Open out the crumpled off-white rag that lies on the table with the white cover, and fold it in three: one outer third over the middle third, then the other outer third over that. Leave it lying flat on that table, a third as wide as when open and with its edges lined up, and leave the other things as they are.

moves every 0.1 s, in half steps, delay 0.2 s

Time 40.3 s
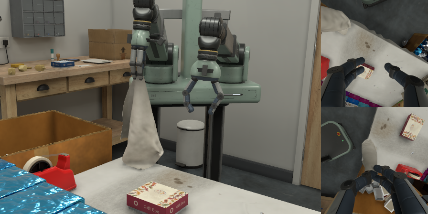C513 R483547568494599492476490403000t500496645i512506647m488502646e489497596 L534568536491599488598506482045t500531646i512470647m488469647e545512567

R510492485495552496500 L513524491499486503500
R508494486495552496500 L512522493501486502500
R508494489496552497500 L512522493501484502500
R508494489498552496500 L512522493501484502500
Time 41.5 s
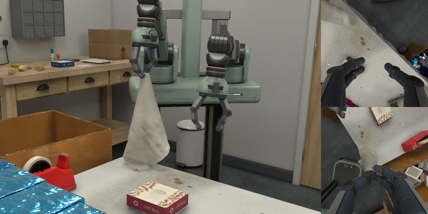C513 R487545561494600492411491456000t500496645i512506647m488502646e492494589 L540580532490599487599511507045t500531646i512470647m488469647e551523564

R502498492498552496500 L507522496504486507500
R502498492497550495500 L507522496502486508500
R502498492497550495500 L507522496502486508500
R502498492497552495500 L505522497502486508500
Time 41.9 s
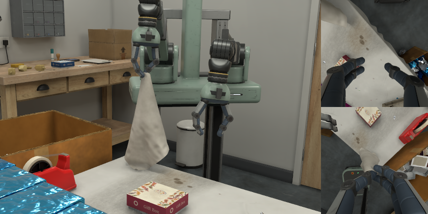C513 R488545560494599491402493483000t500496645i512506647m488502646e493494588 L541584531489599488598513515045t500531646i512470647m488469647e552526563

R502498492497552495500 L505522497505486509500
R502498492496552497500 L505522497505486509500
R502498492496550497500 L507522496504486507500
R502498495496546497500 L505520497502488508500
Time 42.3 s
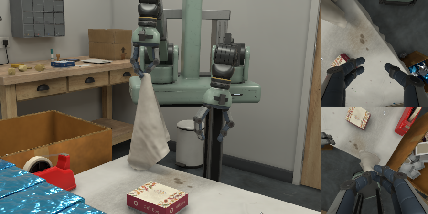C513 R488545558494600492401495512000t500496645i512506647m488502646e493494586 L542588530486598488596517523045t500531646i512470647m488469647e555530562

R502498495498540496500 L506516499501490506500
R501498497498528496500 L504510500
L503504501501496502500
hold
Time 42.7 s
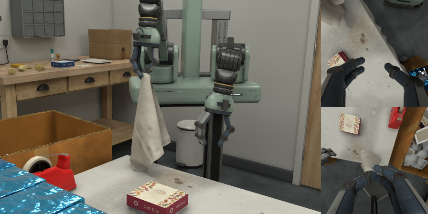C513 R488545557494599491407497537000t500496645i512506647m488502646e493494585 L542592529482598489593520530045t500531646i512470647m488469647e557533561

hold
hold
hold
hold
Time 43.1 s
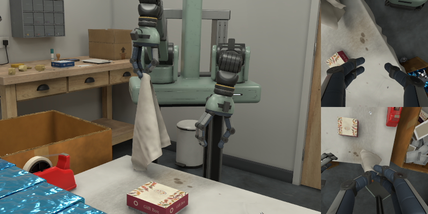C513 R488545557494599491410499543000t500496645i512506647m488502646e493494585 L543592530482598489593521531045t500531646i512470647m488469647e558534561

hold
hold
hold
hold
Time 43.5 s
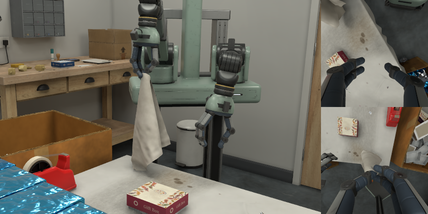C513 R488545557494599491410499543000t500496645i512506647m488502646e493494585 L543592530482598489593521531045t500531646i512470647m488469647e558534561

hold
hold
R502498499500502500500
hold
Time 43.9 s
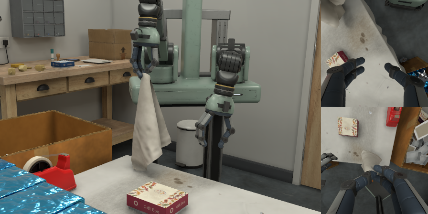C513 R488545557494599491410499543000t500496645i512506647m488502646e493494585 L543592530482598489593521531045t500531646i512470647m488469647e558534561

hold
R501498502
hold
hold
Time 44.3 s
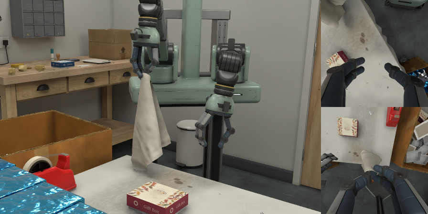C513 R488545557494599491410499544000t500496645i512506647m488502646e493494585 L543592530482598489593521531045t500531646i512470647m488469647e558534561

hold
hold
hold
hold
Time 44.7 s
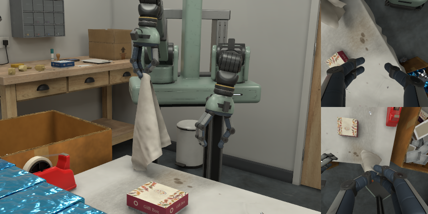C513 R488545557494599491410499544000t500496645i512506647m488502646e493494585 L543592530482598489593521531045t500531646i512470647m488469647e558534561

hold
hold
hold
L499504503503494505500
L498508505507488512500
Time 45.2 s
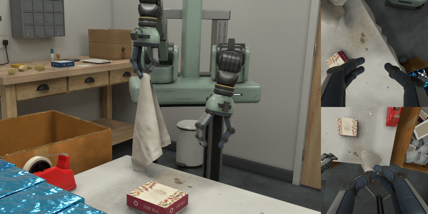C513 R488545557494599491410499544000t500496645i512506647m488502646e493494585 L543592530482598489593521531045t500531646i512470647m488469647e558534561

L496514509512478518500
L493518513515474524500
L493522515519468526500
L491524516520468528500
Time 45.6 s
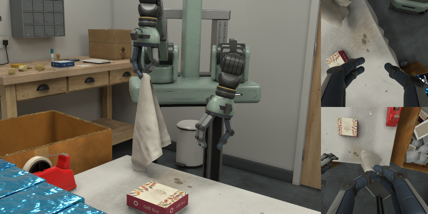C513 R488545557494599491410499544000t500496645i512506647m488502646e493494585 L542594530476597491589525539045t500531646i512470647m488469647e560535561

L493526515521466530500
L493524515519466531500
L491526516519466531500
L492524518519466531500
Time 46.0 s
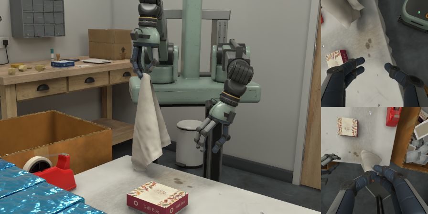C513 R488545557494599491410499544000t500496645i512506647m488502646e493494585 L540598533463593496575533557045t500531646i512470647m488469647e565540560

L491524516521468530500
L490522515524470530500
L490522515526472531500
L490520515529474532500
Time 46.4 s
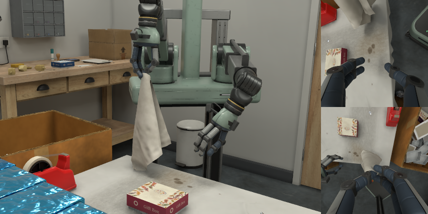C513 R488545557494599491410499544000t500496645i512506647m488502646e493494585 L538602536449586498557536573045t500531646i512470647m488469647e571547562

L488520516529474532500
L487518514529474532500
L488518516529474532500
L488518516529476532500
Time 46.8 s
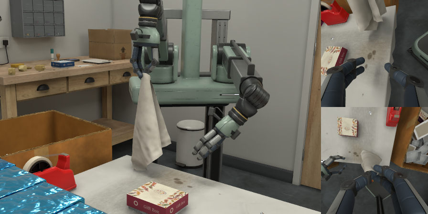C513 R488545557494599491410499544000t500496645i512506647m488502646e493494585 L536605538435576502539532586045t500531646i512470647m488469647e576555562

L488518516528476530500
L487518514528476530500
L489516513523480526500
L492512511519484522500
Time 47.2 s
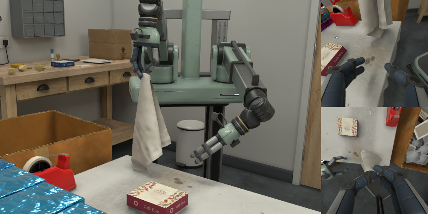C513 R488545557494599491410499544000t500496645i512506647m488502646e493494585 L534608540422563503522523595045t500531646i512470647m488469647e581564563

L495508507512490514500
L497502504507494508500
hold
hold
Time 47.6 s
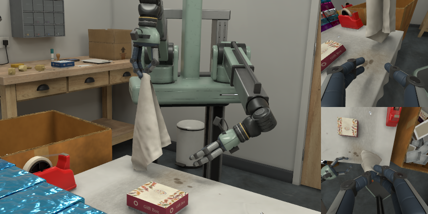C513 R488545557494599491410499544000t500496645i512506647m488502646e493494585 L532610542416554502511515598045t500531646i512470647m488469647e583571565

hold
L495492512502492499500t500496499i500503499m500503499
L489484526504482498500t500485496i500511497m500511497
L481472545505470497500t500496499i500504499m500503499
L476462556507462496500t500486496i500512498m500511498
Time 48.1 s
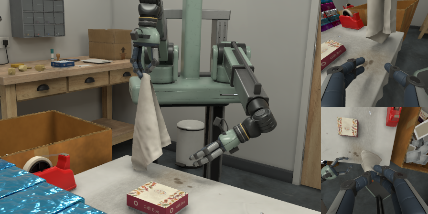C513 R488545557494599491410498544000t500496645i512506647m488502646e493494585 L532610542415553501510514598044t500531646i512470647m488470647e583572566

L473456563509456495500t500503501i500498501m500498501
L471456564509452495500t500504502m500499501
L466456555510450497500
L460458544510450501500
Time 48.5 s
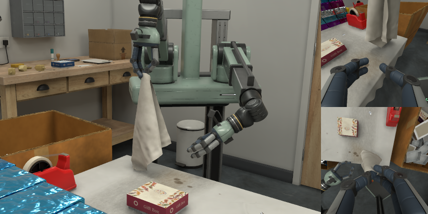C513 R488545557494599491410498544000t500496645i512506647m488502646e493494585 L528605549417555487492511599023t500519643i512480645m488478645e579566582

L457460535511450503500
L456462528511452503500
L461466524508458502500
L468472517508466502500
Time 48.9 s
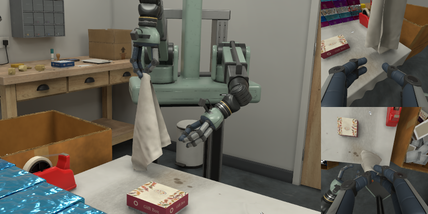C513 R488545557494599491410498544000t500496645i512506647m488502646e493494585 L523599557424557468465505593034t500526646i512475646m488475646e571560601

L481480511
L489488506
hold
hold
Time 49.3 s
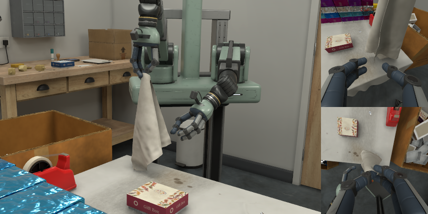C513 R488545557494599491410499544000t500496645i512506647m488502646e493494585 L517594560431558456447500585034t500526646i512475646m488475646e564555611

hold
L492508493
L481516486
L471524480
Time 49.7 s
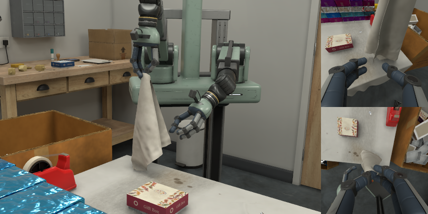C513 R488545557494599491410499544000t500496645i512506647m488502646e493494585 L517594560432558456446500584034t500526646i512475646m488475646e563555611

L467526477
L465526478
L469524481
L479516486
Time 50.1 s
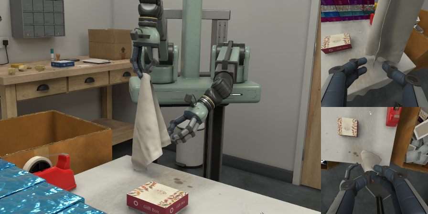C513 R488545557494599491410499544000t500496645i512506647m488502646e493494585 L512598557432558456446500584034t500526646i512475646m488475646e560557608

L489508492
hold
hold
hold
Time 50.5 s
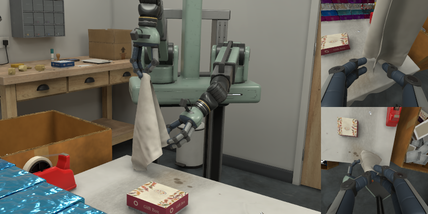C513 R488545557494599491410499544000t500496645i512506647m488502646e493494585 L509600554432558456446500584034t500526646i512475646m488475646e557560605

Lt500495500i500504501m500504501
hold
Lt500495500i500505500m500504500
Lt500495500i500506500m500506500
Lt500495500i500506500m500506500
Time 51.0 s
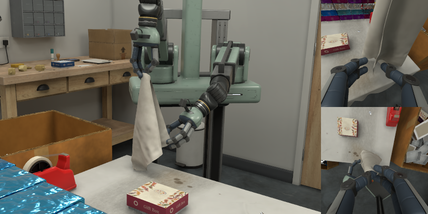C513 R488545557494599491410499544000t500496645i512506647m488502646e493494585 L509600554432558456446500584027t500522646i512478647m488478647e556560605

Lt500495500i500505500
Lt500495500i500506500m500506500
Lt500495500i500506500m500506500
Lt500495500i500506500m500506500
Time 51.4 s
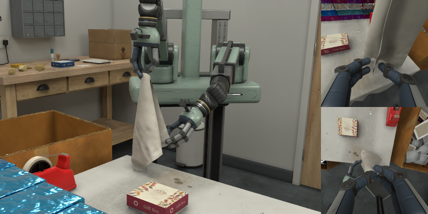C513 R488545557494599491410499544000t500496645i512506647m488502646e493494585 L509600554432558456446500584015t500516646i512484647m488484647e556560605

Lt500495500i500506500m500506500
Lt500495500i500506500m500506500
Lt500495500i500506500m500506500
Lt500497499i500503499m500503499
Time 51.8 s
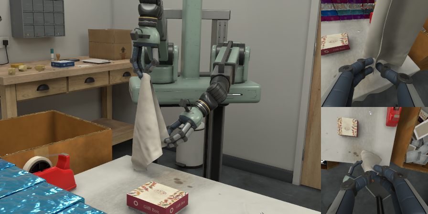C513 R488545557494599491410499544000t500496645i512506647m488502646e493494585 L509600554432558456446500584003t500510646i512491647m488491647e556560605

Lt500485492i500513494m500513494
Lt500473484i500522488m500522488
Lt500469479i500526485m500526485
Lt500470479m500523486
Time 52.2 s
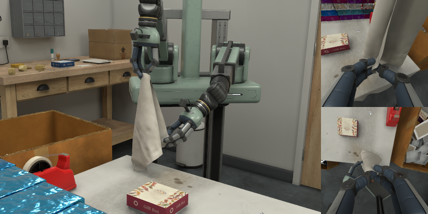C513 R488545557494599491410499544000t500496645i512506647m488502646e493494585 L509600554432558456446500584000t500506645i512495647m488496646e556560605

Li500526485
hold
hold
Lt500472480
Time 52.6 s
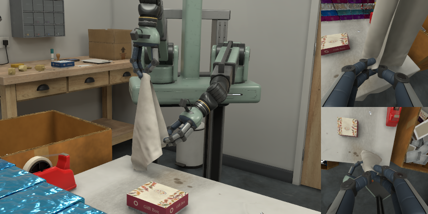C513 R488545557494599491410499544000t500496645i512506647m488502646e493494585 L509600554432558456446500584000t500504644i512495646m488499645e556560605

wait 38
R485500494500504500500 L499482507503500494500
R469502490502510499500 L499466514508500486500
R446504481503518496500 L499446523513500477500
R433506477503524496500 L498434530516500471500
R427506474503526496500 L497424531518502467500
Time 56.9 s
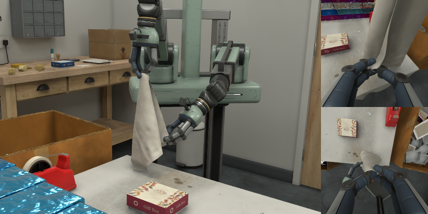C513 R487545556494599492411499545000t500496645i512506647m488502646e491494584 L509599555433560457446500584000t500504644i512495646m488500645e556558606

R425506475503526496500 L495420532520502466500
R427504476503526496500 L488418527520500466500
R430502477503526496500 L478416523520500466500
R433502477501526497500 L469414519520500466500
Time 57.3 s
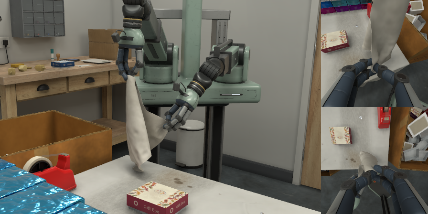C513 R476546552496600494418500557000t500496645i512506647m488502646e482494579 L508588560444574464447501585000t500503643i512495646m488500644e550542606

R433502477501526497500 L464414517522502465500t500473481
R435502476501524497500 L460416519522502465500
R433502477503526496500 L459416518522502465500
R432502480504526498500 L454416516520502466500
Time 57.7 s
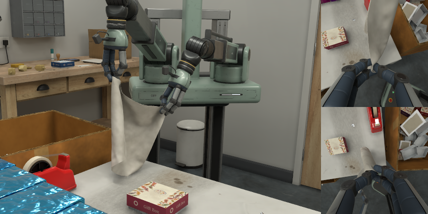C513 R464547549497600496426501568000t500496645i512506647m488502646e471495574 L504575564459587473447502585000t500503643i512495646m488501644e539525604

R430502481504528498500 L449418514520504466500
R429502482504528498500 L446418514520504466500
R429504482503528496500 L444420515520504466500
R435504485503524496500 L450428513518504470500
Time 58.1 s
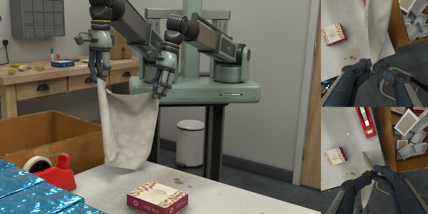C513 R453547545498600498437501578000t500497645i512506647m488502646e461495569 L498562567477596484449502586000t500503643i512495647m488501644e524510598

R446502489502520499500 L457440512513504474500
R464500492502514499500 L473460508509502484500
hold
hold
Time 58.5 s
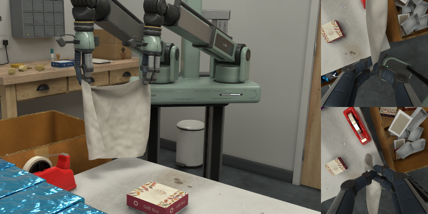C513 R443548543500600500448500586000t500497645i512506647m488502646e451495565 L490551569493600494451502587000t500502643i512495647m488501644e507497593

hold
hold
hold
hold
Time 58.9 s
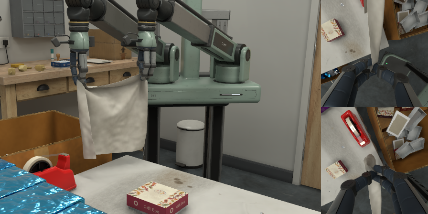C513 R440549542500600500451500587000t500497645i512506647m488502646e449495564 L488549570497600496451502587000t500502643i512495647m488501644e503495592

hold
hold
hold
hold
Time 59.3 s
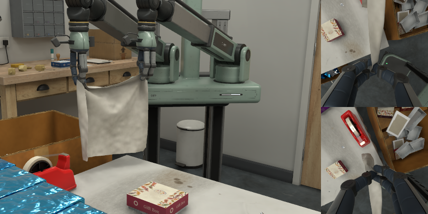C513 R440549542500600500451500587000t500497644i512506647m488502646e449495564 L488549570497600496451502587000t500502643i512495647m488501644e503495592

hold
R500498500500506500500
R500498500500510500500 L503498501
R499498498500514500500 L505498502
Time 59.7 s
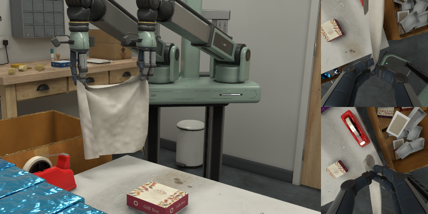C513 R440549542500600500451500587000t500497645i512506647m488502646e449495564 L488549570497600496451502587000t500502643i512496646m488501644e503495592

R499496498500516500500
R497496499500516500500 L506498503
R497496499500516500500
R497498499500516500500 L506498503
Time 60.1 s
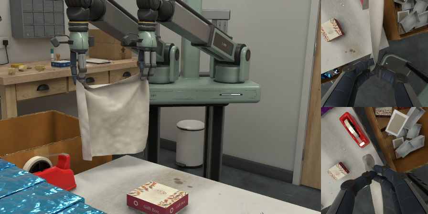C513 R440549542500600500457500590000t500497644i512506647m488502647e448495564 L488549570497600496451502587000t500502643i512496646m488501644e504495592

R499498498500516500500
R499498498500516500500 L505498502
R499498498500516500500 L505496502
R497498499500516500500 L506498503
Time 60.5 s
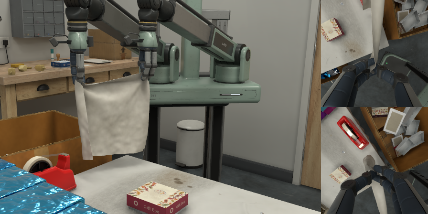C513 R439549542500600500465500594000t500497644i512506647m488502647e448495564 L489549570497600496451502587000t500502642i512496646m488501644e504495592

R497498499500514500500
R499498498500510500500
hold
hold
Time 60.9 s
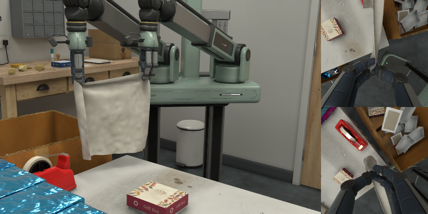C513 R439549541501600500473500596000t500497644i512506647m488502647e447495564 L489549570497600496451502587000t500501642i512496646m488501643e505495593

hold
hold
hold
hold
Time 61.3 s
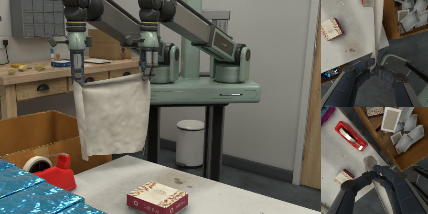C513 R438549541501600500475500597000t500497644i512506647m488502647e447495563 L490549570497600496451502587000t500501642i512496646m488501643e505495593

hold
hold
R501500502 L503500501
R500520504 L502520504502500499500
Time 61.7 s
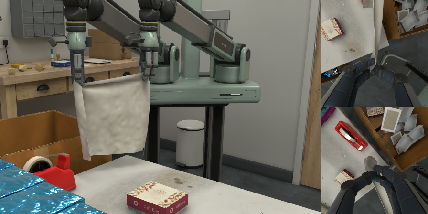C513 R438549541501600500475500597000t500497644i512506647m488502647e447495563 L490549571497600496451502587000t500501642i512496646m488501643e505495593

R500544504500498500500 L500544504505500497500
R503568501500496500500 L502568499506500494500
R507580492500494500500 L505580493506500494500
R514580476 L514580476
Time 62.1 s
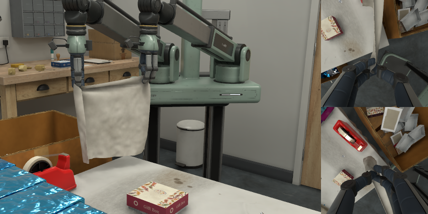C513 R438553542501600500474500597000t500497644i512506647m488502647e447497564 L489553571498600497451501587000t500501642i512496646m488501643e505498593

R525576461498498501500 L525576461
R531568449496500502500 L532570450
R536564444492500502500 L537564443497500504500
R538560440489500501500 L540562439496500505500
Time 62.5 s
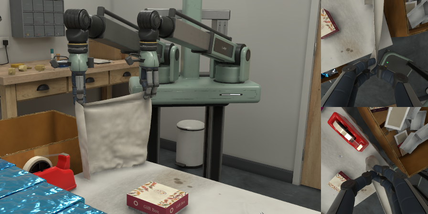C513 R440566538501600500472500596000t500497644i512506647m488502647e448509561 L492566567500600500451500587000t500501642i512496646m488501643e504508589

R540558439486500503500 L539558438494500506500
R539558438486500503500 L539558438491500505500
R539558438484500504500 L539558438489500506500
R537560439481500503500 L540560439489500504500
